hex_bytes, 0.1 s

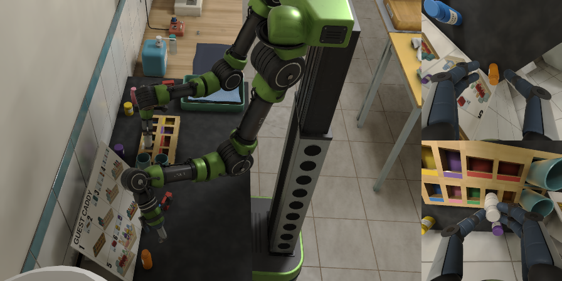R -235 1284 1217, -4 100 -6, 15 -5 -99, 16, tips 0 -16 145, 12 17 146, -12 16 146. L -160 1270 727, 0 100 1, 67 0 -74, 43, tips 0 30 146, 12 -29 147, -12 -30 147. Base. Camera 1416, 2 74 67, 100 -2 0

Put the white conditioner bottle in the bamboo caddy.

7F880B7FE8068227E5FE6800800800800800800800800800800800800800800800A9C800800800800800800800800800800800800
